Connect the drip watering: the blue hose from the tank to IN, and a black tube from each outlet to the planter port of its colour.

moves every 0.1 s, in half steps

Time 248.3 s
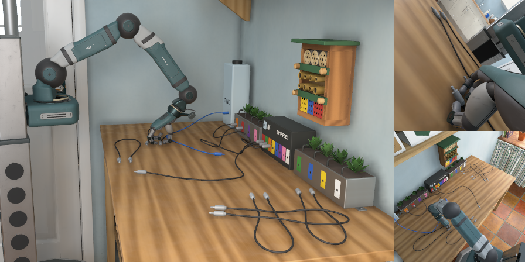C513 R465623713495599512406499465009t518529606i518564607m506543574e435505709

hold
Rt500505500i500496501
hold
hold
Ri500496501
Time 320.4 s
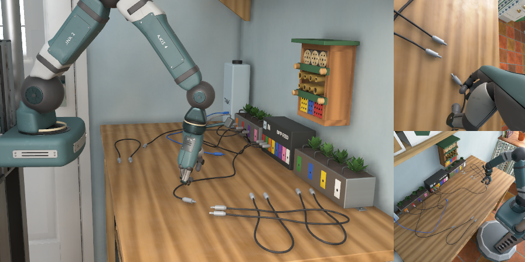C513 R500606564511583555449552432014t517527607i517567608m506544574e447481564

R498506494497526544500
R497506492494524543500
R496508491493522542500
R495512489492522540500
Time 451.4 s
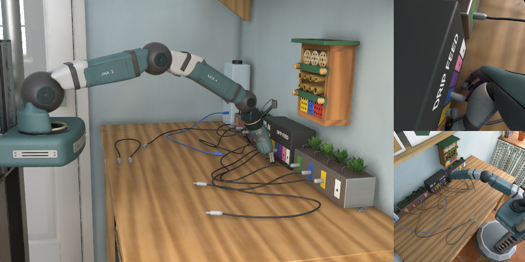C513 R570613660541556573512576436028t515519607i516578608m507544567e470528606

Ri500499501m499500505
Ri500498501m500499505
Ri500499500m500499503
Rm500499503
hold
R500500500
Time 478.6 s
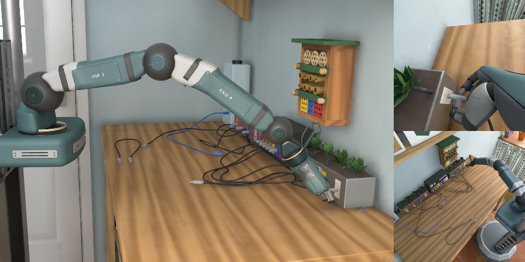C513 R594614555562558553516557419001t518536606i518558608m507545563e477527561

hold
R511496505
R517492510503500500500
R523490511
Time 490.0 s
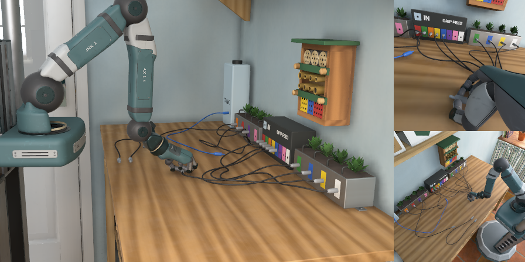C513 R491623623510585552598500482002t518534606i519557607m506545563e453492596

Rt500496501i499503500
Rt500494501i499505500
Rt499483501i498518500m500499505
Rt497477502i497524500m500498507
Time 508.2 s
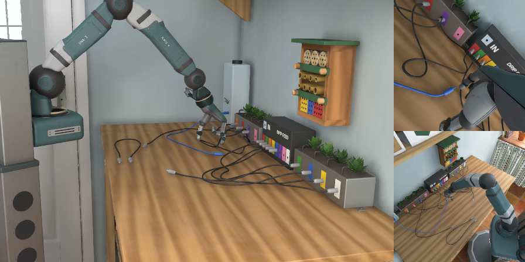C513 R515605668480598495595521525052t515501624i515592625m506543574e437487644

R496514515500498500500
R492530530500494500500
R494540529500494500500
R496540518500496500500
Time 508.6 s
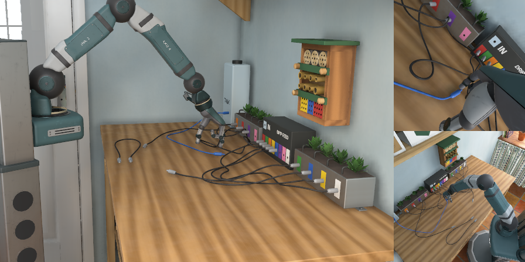C513 R514609672480598494594521527052t515501624i515592625m506543574e439490647

R497534502
R496526491500502500500
R493514473500506500500
R487506458500508500500
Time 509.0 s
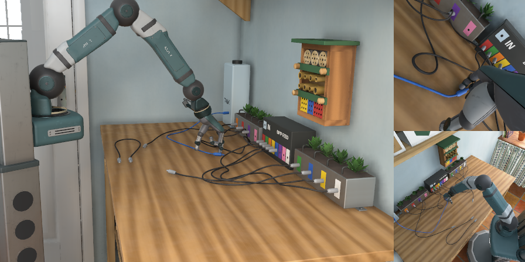C513 R514615672480598494594521527052t515501624i515592625m506543574e441492647

R477500455500508500500
R469500461500506500500
R461500469500504500500
R455500475
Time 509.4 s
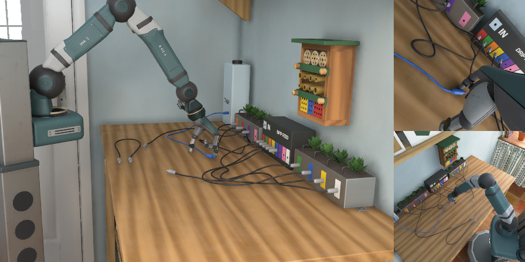C513 R507616663480598495595521522052t515501624i515592625m506543574e438489643

R452500481500502500500
R451498483
R451498486
R455492488
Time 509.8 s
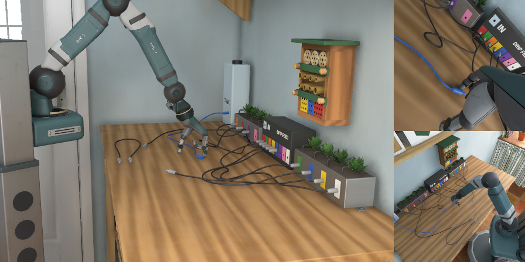C513 R498616660480598496596520521052t515501624i515592625m506543574e434484642

R477466495
R499440498
R510434503
R510446503
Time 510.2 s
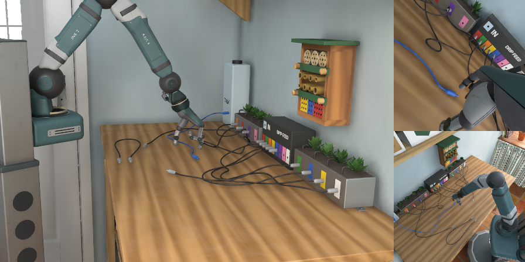C513 R495606659480598496596520521052t515501624i515592625m506543574e426478640

R507470503
hold
hold
R500500500
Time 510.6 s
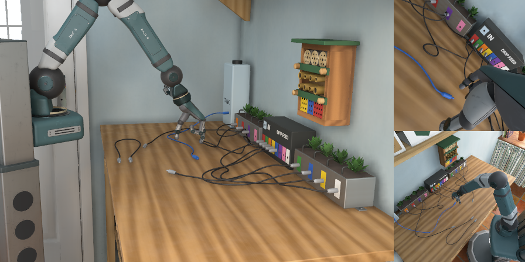C513 R496602659480598496596521521052t515501624i515592625m506543574e424477639

R500500500501504502500t500503499i500496497
R502500499506518508500t501508495i501488485
R502500499511536519500t501513486i501487482
R503500500514556527500t501512484i501490486
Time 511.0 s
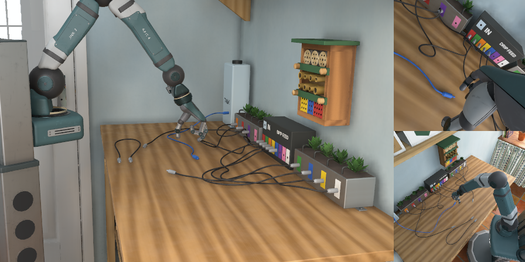C513 R495602659473596503596526510037t516509620i516580613m506543574e425478639

R503500500516570533500t500509486i501491494
R503500500514580534500t500511493i501490499
R503500500510584535500t501513497i501489500
R503500500506586535500t500505499i500500499m500500499
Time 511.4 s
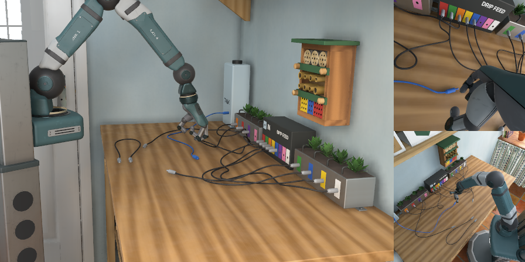C513 R495602661461588528583546470022t516520607i517570608m506543574e429481639

R501500502501586536500t501500500i500496500m499500500
R502500503496586535500t500500501i500499500m499500500
R502500503491584531500t500498500i501494499m500500499
R501500504485582530500t500501500i500497500m501500500
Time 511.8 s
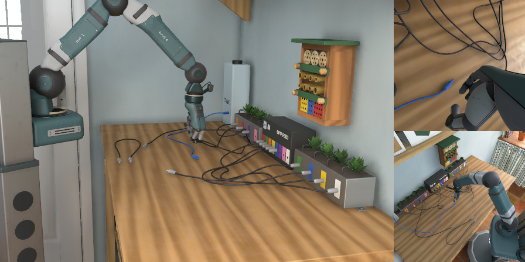C513 R496601662467578553530562427015t517525607i517566608m506543574e435485641

R502500506479580530500t500501499i500499500
R502502506475576527500t500505499i500497499m500500499
R503504505471574525500t501504500i500500501m500500501
R505506506469570525500t500502499i500497499m499500500
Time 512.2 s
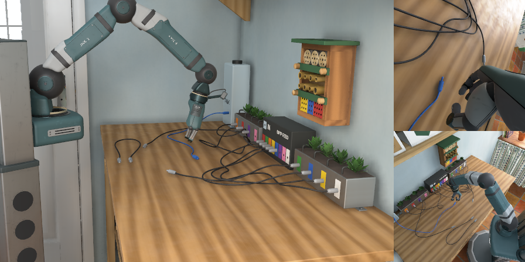C513 R497601663480581555480552417012t517527606i518564607m506543573e441491643

R505508506465566523500t501502501i500501501m500500501
R506514508462562520500t500501500
R505518506461556518500
R506532508463550517500
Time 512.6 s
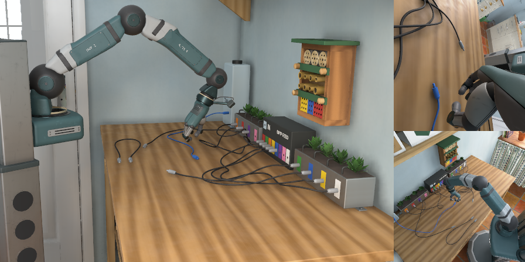C513 R498604664489592537433521429010t517529606i518564608m506543574e448501648

R510544507465542513500
R510550507473532510500
R506544505480522507500
R502528503488512504500
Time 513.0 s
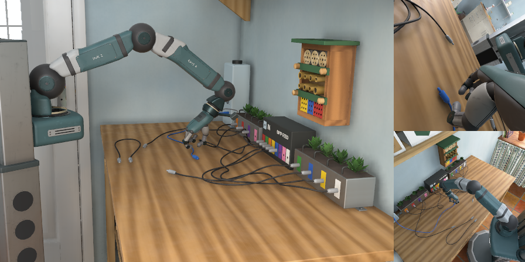C513 R500614665489598519416501445010t517529606i518564608m506543574e455515652

hold
hold
hold
hold
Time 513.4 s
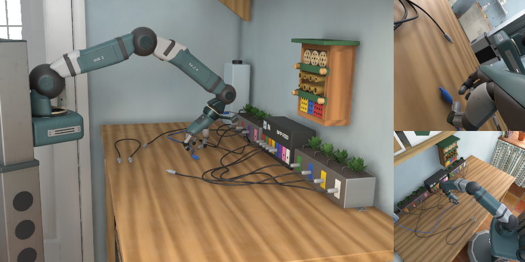C513 R500615665489598517415500447010t517529606i518564608m506543574e455517652

R502500499
hold
R502500499
hold
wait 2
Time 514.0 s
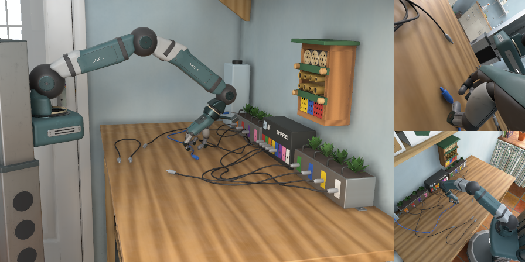C513 R500615665489598518415500447010t517529606i518564608m506543574e456517652

R498518494
R496534491500502500500
R497540492
R499532498
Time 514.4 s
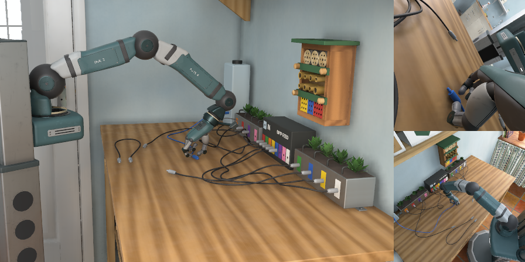C513 R500621663489598518415500448010t517529606i518564608m506543574e457520652

R500518500
hold
hold
Rt500505500i500495500
hold
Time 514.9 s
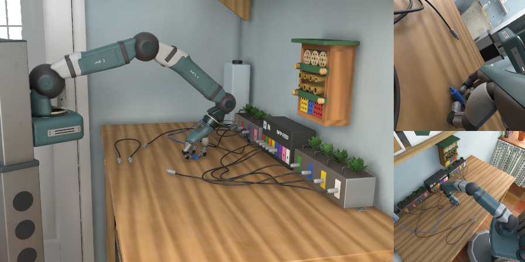C513 R500623663489598518415500448009t517530606i518564607m506543574e457521652

hold
Ri500496501
Ri500496501
Rt500498500i500499500
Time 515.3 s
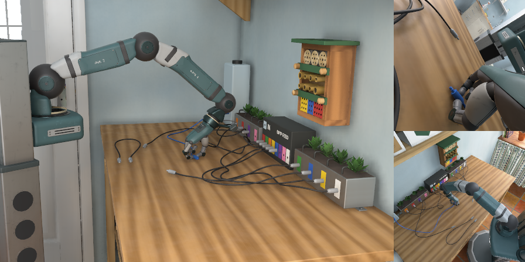C513 R500623663489598518415500448002t517534606i518559608m506543574e457521652

Rt501503498i501496498m500500498
Rt501507496i501493496m500500497
R500500500506494495500t501509495i501492496m500500497
R502494499516484491500t501510495i502491496m500500497
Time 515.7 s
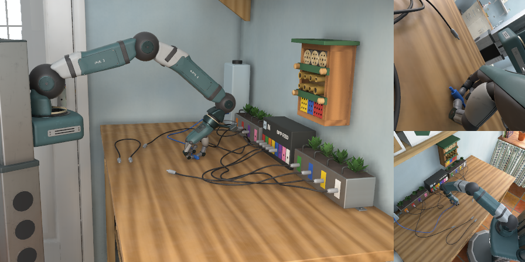C513 R500623663489598518415500447001t518534605i519558607m506543572e457520652

R503490500525474487500t501509496m500500497
R504486499532464482500t500506498i501494497m500500497
R506482501535456480500t500503499i500496498m500500497
R508482501532452477500t500504499i500495498m500500497
